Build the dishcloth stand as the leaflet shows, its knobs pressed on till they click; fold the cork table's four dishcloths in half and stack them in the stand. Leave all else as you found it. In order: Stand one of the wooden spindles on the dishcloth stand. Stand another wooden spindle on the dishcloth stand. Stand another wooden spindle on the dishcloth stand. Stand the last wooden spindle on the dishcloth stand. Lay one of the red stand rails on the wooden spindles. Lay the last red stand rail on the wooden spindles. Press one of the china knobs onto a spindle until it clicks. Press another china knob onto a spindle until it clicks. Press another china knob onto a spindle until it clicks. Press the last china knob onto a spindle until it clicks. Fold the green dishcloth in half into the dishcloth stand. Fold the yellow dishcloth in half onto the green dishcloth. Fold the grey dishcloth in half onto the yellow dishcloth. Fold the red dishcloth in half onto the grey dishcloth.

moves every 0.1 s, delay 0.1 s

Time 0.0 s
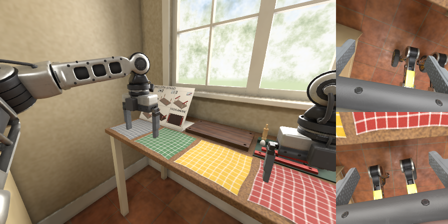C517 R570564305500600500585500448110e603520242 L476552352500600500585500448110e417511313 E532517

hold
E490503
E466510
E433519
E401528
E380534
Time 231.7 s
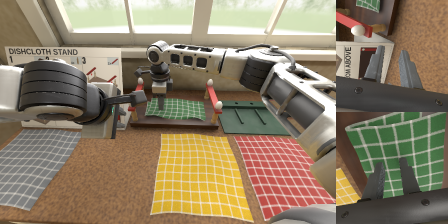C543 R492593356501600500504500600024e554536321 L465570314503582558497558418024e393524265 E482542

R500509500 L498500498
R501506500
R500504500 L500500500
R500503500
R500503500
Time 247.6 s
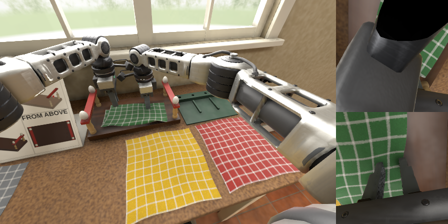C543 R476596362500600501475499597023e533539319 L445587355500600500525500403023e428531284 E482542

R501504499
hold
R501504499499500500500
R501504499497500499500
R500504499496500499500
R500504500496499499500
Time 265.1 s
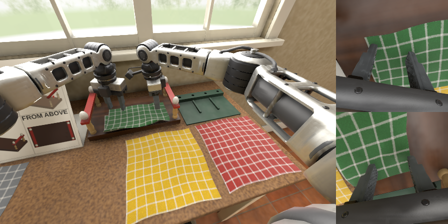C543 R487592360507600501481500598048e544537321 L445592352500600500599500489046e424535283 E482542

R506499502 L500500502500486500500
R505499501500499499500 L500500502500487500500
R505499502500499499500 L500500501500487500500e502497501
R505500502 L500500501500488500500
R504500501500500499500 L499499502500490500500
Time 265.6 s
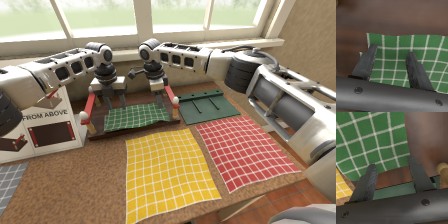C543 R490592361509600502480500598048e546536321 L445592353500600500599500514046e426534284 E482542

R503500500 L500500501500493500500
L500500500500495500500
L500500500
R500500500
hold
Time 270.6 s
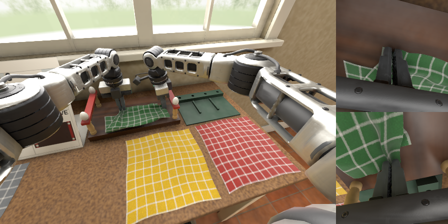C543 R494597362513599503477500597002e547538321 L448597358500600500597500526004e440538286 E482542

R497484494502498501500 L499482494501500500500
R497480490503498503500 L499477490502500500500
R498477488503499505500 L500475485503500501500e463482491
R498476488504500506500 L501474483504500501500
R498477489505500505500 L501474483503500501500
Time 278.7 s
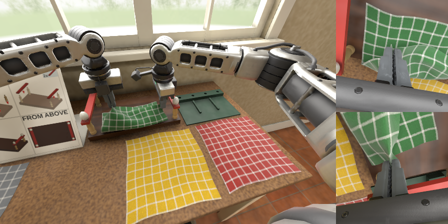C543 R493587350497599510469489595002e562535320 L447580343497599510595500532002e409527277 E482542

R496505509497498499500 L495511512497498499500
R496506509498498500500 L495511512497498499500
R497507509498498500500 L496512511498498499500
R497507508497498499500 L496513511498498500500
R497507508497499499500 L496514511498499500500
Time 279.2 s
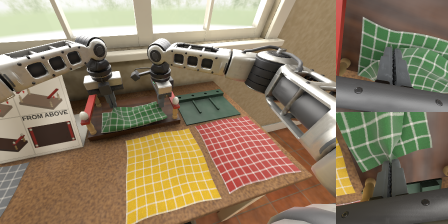C543 R491590355497600505466494594002e558536321 L445586349499600505594499535002e415530280 E482542

R497508508498499499500 L496513510498499499500
R497507507498499499500 L496511509498499499500
R497506505498498499500 L497509507498499500500
R499504504 L498507506499499500500
R499503503499500499500 L498505504
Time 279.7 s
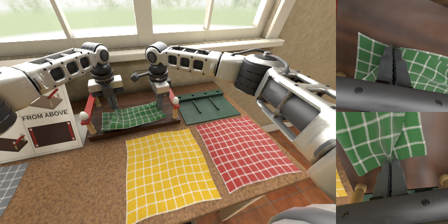C543 R489594358499600501463499593002e551538321 L443592354500600501593500537002e425535284 E482542

L499503502500499500500
R499500500500500500500
R500500500
hold
hold
R500502500502500495500 L500503501504500502500
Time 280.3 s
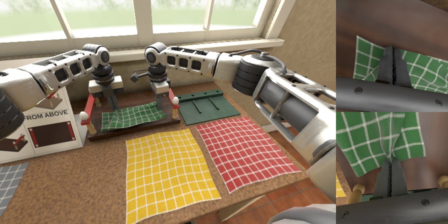C543 R489594359500600500463500593002e551538321 L442593354500600501593500537002e425535284 E482542

R499505500504500489500 L500507501509500504500e478498493
R498506499505500486500 L499508501511500504500e476497492
R500507499505500486500 L499506501510500503500
R501504500503500491500 L500504501
R501503501 L500502501
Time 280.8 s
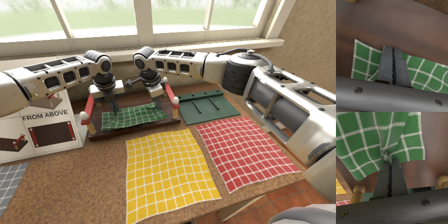C543 R489596359520598508463500593002e541537321 L442596355494599516593500537002e416535281 E482542

R502504502 L502503503500501500500
R504504502500501500500e501498501 L503502505500502500500
R506504504500503500500 L504502507500503500500
R507504505500504500500 L504502510500504500500
R508504505500505500500 L505502512500504500500
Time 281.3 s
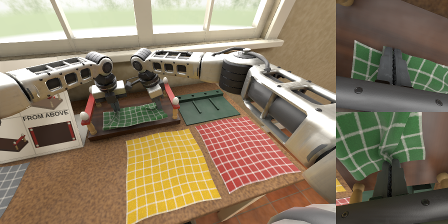C542 R490596360521598508466500594002e541537321 L443597357495598517594500534002e420536282 E482542

R509504506500505500500 L506502512500504500500
R508504505500504500500 L505502510500504500500
R506504504500503499500 L504502508500503500500
R504504503 L502502505
L501502502500501501500
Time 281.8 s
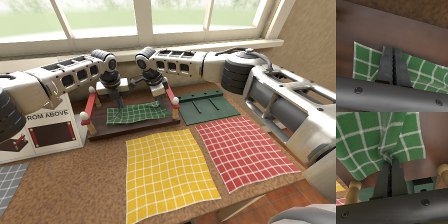C542 R493596362521597506472500596002e542537321 L445597362496598517596499528002e427537284 E482542

hold
hold
R501504503499501500510 L498502500500500500511
R501503506499501500517 L495502500500500500518
R500503506500500500500 L494502500
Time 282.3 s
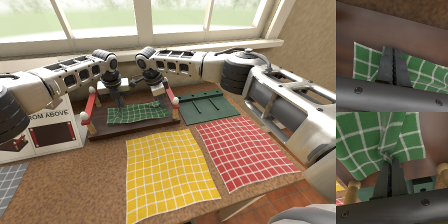C543 R493596363522597506473500596018e541537321 L445597362495598517596500527020e426537284 E482542

R500503504500500500507 L495502499500500500507
R499503504 L495502499
R499503504 L495502499
R500503503
hold
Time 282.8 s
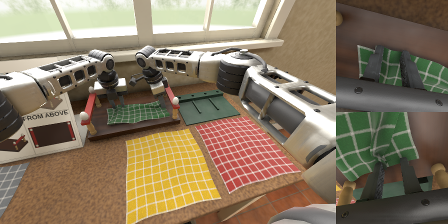C543 R493596365522597505473501596027e539537320 L443596362495598518596500527027e424537284 E482542

hold
R500503503501500500508 L497502499499500500507
R499503505501500500516 L496502499499500500514
R499503505 L495502499
R499503505500500500507 L496502499500500500506
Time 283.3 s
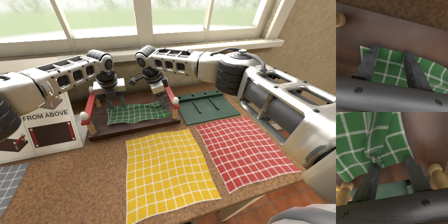C543 R492596366522597506473500596043e538537320 L442596362495598517596500527041e424537283 E482542

R499503505 L495502499
R500503504 L496502499
R500503503 L497502499
hold
hold
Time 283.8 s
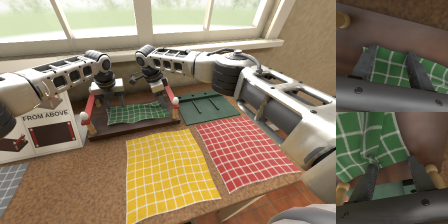C543 R492596368522597506473500596050e536537320 L440596361496598518596499527047e422537283 E482542

hold
R500502501500500501500 L500497499
R499500501 L501491498
R499498500500499501500 L503485497500501500500
R498495499500499502500 L505482494499503500500
R498492499500500502500 L507482490499507500500
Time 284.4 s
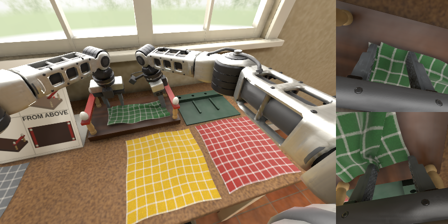C543 R492596368521598505473501596050e537537320 L441592360496598517597500526047e420534282 E482542

R498491498500500502500 L508484487499511500500
R497493498499500502500 L507485486498513500500
R497495498499500502500 L508485486499513500503e489488495
R496496498499500503500 L508485486499513500500
R496496497499501503500 L508485485498513500500
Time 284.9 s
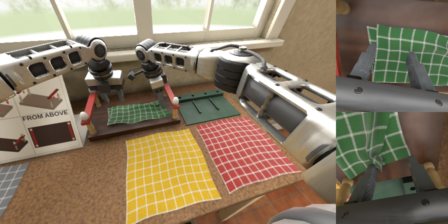C543 R490592367518598505473500596050e538535320 L445584353498599516600500507050e414529280 E482542

R495497497499501503500 L509488484498512500500
R494498497499500503500 L508490483498512500503
R494498497499500503500 L508493481497512500500
R495498497499500504500 L508495480496512501500
R495498497500500504500 L508496479496513501500
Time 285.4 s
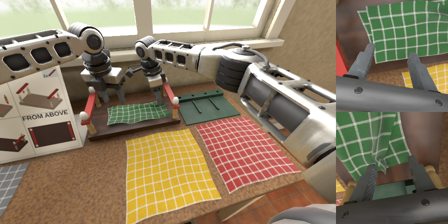C543 R487590365511599503474501596050e539535320 L450577343502599512598501481053e409526276 E482542

R495498497500501503500 L508496478497513501503
R495498497499501503500 L507496478497512501500
R495498497499500503500 L507496479496512501500
R495498497499500503500 L507496479496512502500e497494497
R494498497499500503500 L507497479497512501503e497492497
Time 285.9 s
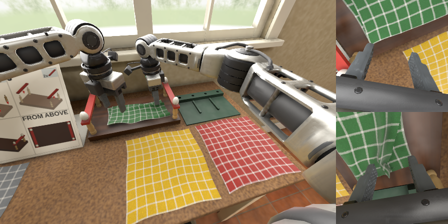C543 R484589363505600501474500597050e540535320 L454575331502600505591501458056e406524274 E482542

R495498498499500503500 L507497482497510501500e498496498
R496499498499500503500 L505497485497508501500
R498499498 L504498489498507501500
R498499499500500501500 L503499492499505500500
hold
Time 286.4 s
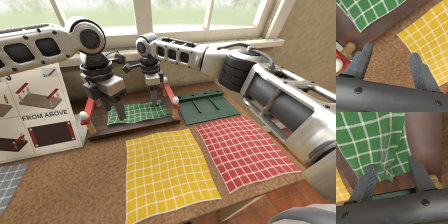C543 R482588362500600500474500597050e541535321 L457573323500600501582501443059e404522273 E482542

hold
L500500500
hold
R500501499500500500486e502496500
R503504495
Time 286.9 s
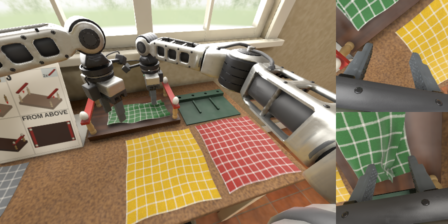C543 R482588362500600500474500597044e541535321 L458573322500600500582500442059e404522273 E482542

R506506492500500500481
R506510491
R505513491
R504514494
R501513498
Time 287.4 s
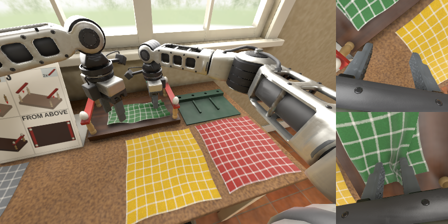C543 R485593358500600500474500597025e546537321 L458573322500600501582500442059e404522273 E482542

R500510500
R500507500
R500504500
R500504500
hold
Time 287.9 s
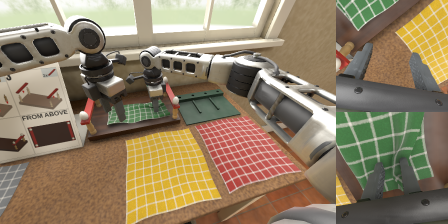C543 R485596358500600500474500597025e547539321 L458573322500600501582500442059e404522273 E482542

hold
R500503502500500500506
R500503503500500500512
R499503504
R499503504499500500506
R499503504
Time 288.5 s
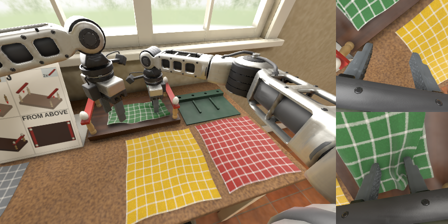C543 R484597359500600500474500597042e546539321 L458573322500600501582500442059e404522273 E482542

R500503503500500500506
R500503503
R499503504500501499505
R499503504
R500503503500500500500
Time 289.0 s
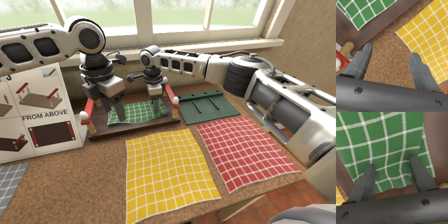C543 R484596361500600500475500597053e544539321 L458573322500600501582500442059e404522273 E482542

hold
hold
hold
R500498501
R500491501
R499482503
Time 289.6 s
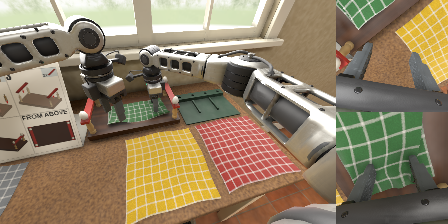C543 R484596361500600500475500597053e544538321 L458573322500600501582500442059e404522273 E482542

R498477506
R497481506
R498487505
R499493503
hold
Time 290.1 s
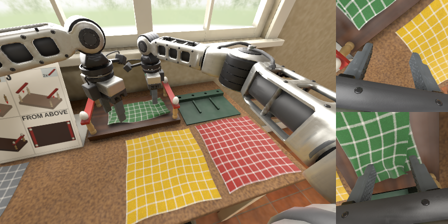C543 R483586364500600500475500597053e541534321 L458573322500600501582500442059e404522273 E482542

hold
hold
R505504507500500497487
R509508514501500494472
R512512518501500491500
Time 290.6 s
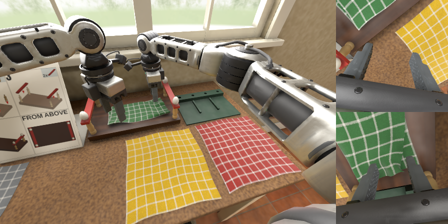C543 R485588367504600501475500597025e538534320 L458573322500600501582500442059e404522273 E482542

R514515518500500490500
R510515512500500493500
R504514504
R500511501
R500508501
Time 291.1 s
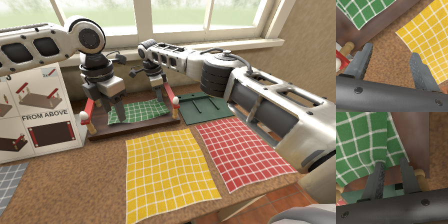C543 R489595372514599501475503597025e529537318 L458573322500600501582500442059e404522273 E482542

R500506500
R500505500
R500504500500500500497
R500504500500500500508
hold
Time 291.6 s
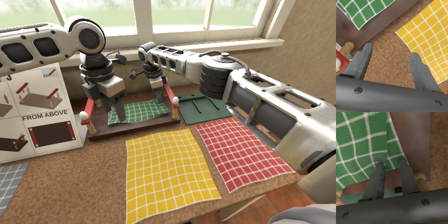C543 R489596372514599501475502597023e528538318 L458573322500600501582500442059e404522273 E482542

hold
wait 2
R500504501499500500495
R500504502499500500490
hold
R499504502500500500497
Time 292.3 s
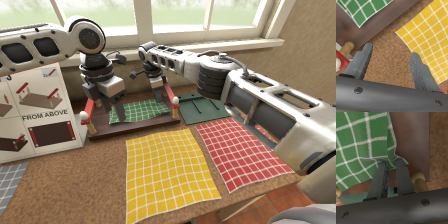C543 R489596373514599500475503597014e527538317 L458573322500600501582500442059e404522273 E482542

hold
R499504503499500500496
R499504504
R499504503499500499503
hold
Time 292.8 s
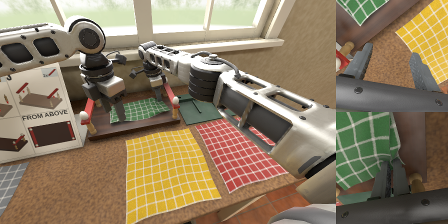C543 R488596374514599499475505597008e518538314 L458573322500600501582500442059e404522273 E482542

hold
hold
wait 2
R500500500501500500505
R500496499501500500509
R500490498502500501500
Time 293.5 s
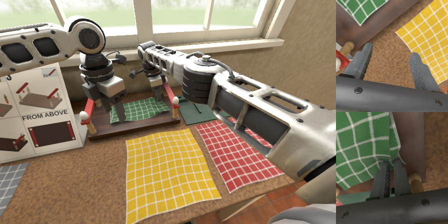C543 R488596374515599500475504597017e522538315 L458573322500600501582500442059e404522273 E482542

R497484495502500503516
R496482489500500505500e531488509
R494482483499500507511
R493484482499500507500
R494486485499500506506
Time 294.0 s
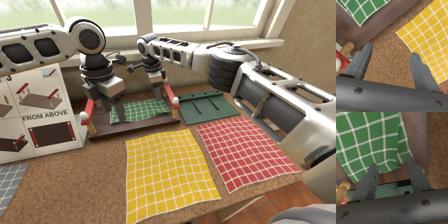C543 R486588368506600501475500597044e538533320 L458573322500600501582500442059e404523273 E482542

R496490489499500505500
R497493493499500503500
R498497496499500502500
hold
hold
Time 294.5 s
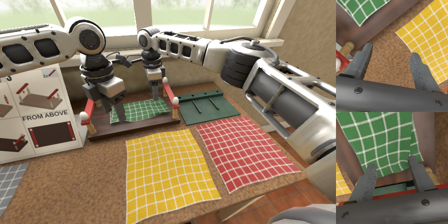C543 R484584364500600500475500597050e542533321 L458573322500600501582500442059e404523273 E482542

hold
R502499495 L502501497500502500500
R504498488500500500497 L504502494500504500497
R507497481 L506503491500506500500
R509497475 L508504489500508500495
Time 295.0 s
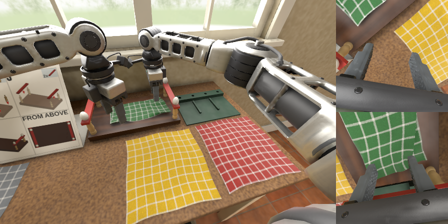C543 R485583361500600500475500597047e545533321 L459573321500600501580500440056e404523273 E482542

R511496469 L510505485500510500500
R513494464 L512506482500511500496
R513494461e525496498 L513506481500512500500
R514495461499500499497 L513506482499512500497
R517497462 L512507482499512500500
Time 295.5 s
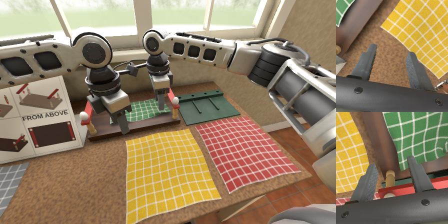C543 R491580344499600501475499597047e560532321 L464576312500600501567501426047e403524273 E482542

R520500464 L512508482500512500500
R522504466 L512509483500512500500
R524506467 L511511484500512500500
R525506467 L510513484500512500500
R525506467e527501490 L511512484500512500500e502503502
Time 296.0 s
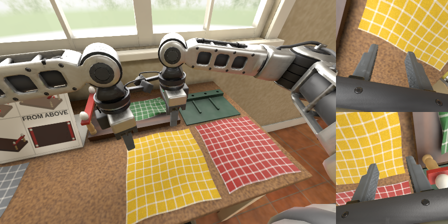C543 R504581322500600500475500597044e577534316 L471582302500600501546500411044e405528274 E482542

R525507467e526501488 L511512484500512500500
R524509468e526501488 L510513484500511500500
R520516473e522508489 L508518487499509500500
R516524479e515511491 L505522492499507500500
R510528487 L503524496
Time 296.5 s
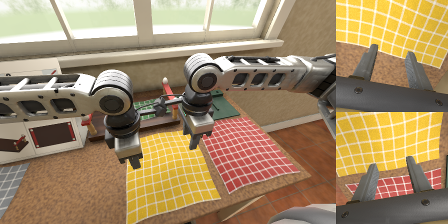C543 R517589306500600500475500597044e589538310 L477591294500600500527500404044e407532276 E482542

R504526495 L501522499
R501521498 L500517500
R500516499 L500513500
R500508500 L500507500
hold
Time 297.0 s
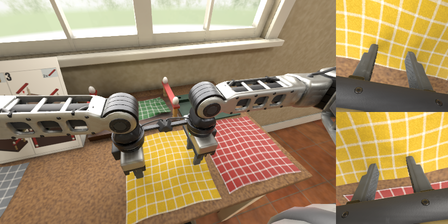C543 R519600303500600500475500597044e590541309 L477600293500600500525500403044e407536276 E482542

hold
hold
R499504501500504500500 L500504501501500500500
R499509502501507500500 L500508502
R500510502501505500500 L500508501
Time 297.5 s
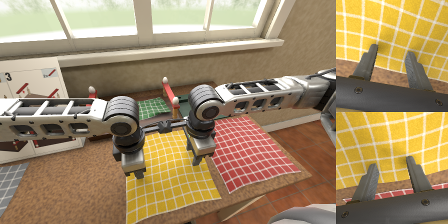C543 R518602303500600500480500598044e590542309 L477602294500600501525501403044e408537276 E482542

R500507500 L500506501
R500505500 L500505500
R500504500 L500504500
hold
hold
R500503500500500501493 L500503500500500500494
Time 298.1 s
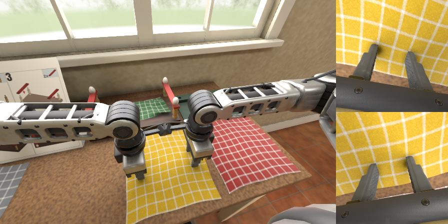C543 R518604304500600500481500598044e590544310 L477604294500600501525501403044e408538276 E482542

hold
R500503500500500500500
hold
hold
L499503500
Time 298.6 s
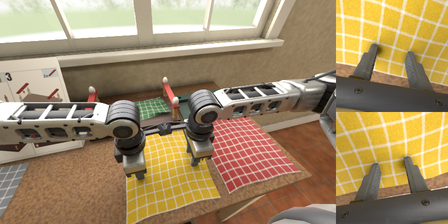C543 R518604304500600500481500598038e590544309 L477604294500600501525500403039e408538276 E482542

R500503501500500500497 L499503500500500500496
hold
hold
hold
R500503500500500500494 L499503501500500501495
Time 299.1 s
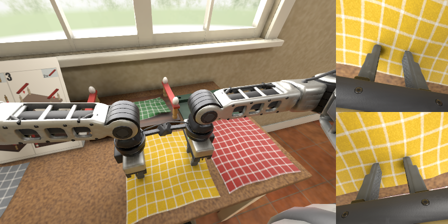C543 R518604304500600500481500598035e590543309 L477604294501600501525500403035e407539276 E482542

hold
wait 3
R500500500 L500500500
hold
R500501501500500500503 L500501501500500500503
hold
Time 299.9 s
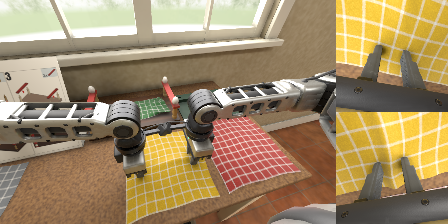C543 R518603303500600500481500598029e590543309 L477603294500600500525500403030e408538276 E482542

hold
R500502500500500500497 L500502500500500500497
R500504500 L500503500
L500504500
hold
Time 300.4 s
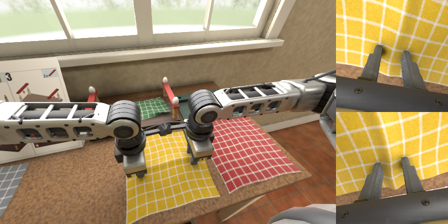C542 R518604304500600500481500598030e590544309 L477604294500600500525500403031e408538277 E482542

hold
hold
hold
R500504500500500500495 L500504500500500500494
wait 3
R500504500500500500490 L500504501500500500492
R500504500500500500490
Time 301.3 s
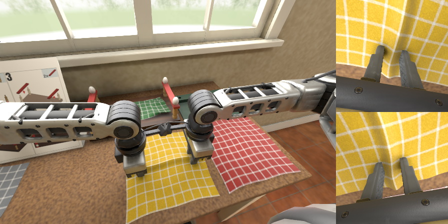C542 R518604304500600500481500598017e590544310 L477604294500600500525500403018e408539277 E482542

R500504501500500500503
hold
hold
R500500501 L500500501
L500500501500500500503
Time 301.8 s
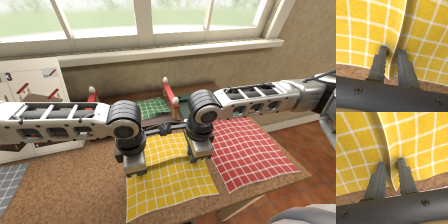C543 R518603304500600500481500598020e590543309 L477603294500600500525500403018e408538276 E482542

R500501500 L500501500500500500503
hold
hold
R500502500 L500502500
R500503500500500500490 L500503500500500500490
R500503500500500500490 L500503500500500500490
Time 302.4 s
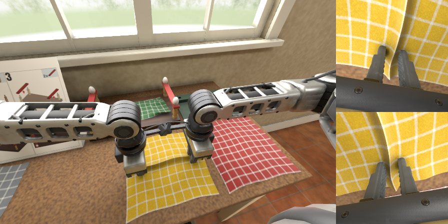C543 R518604304500600500481500598012e590544309 L477604294500600500525500403011e408539277 E482542

hold
hold
R500503501500500500495 L500503500500500500495
R500503501500500500495 L500503500500500500495
hold
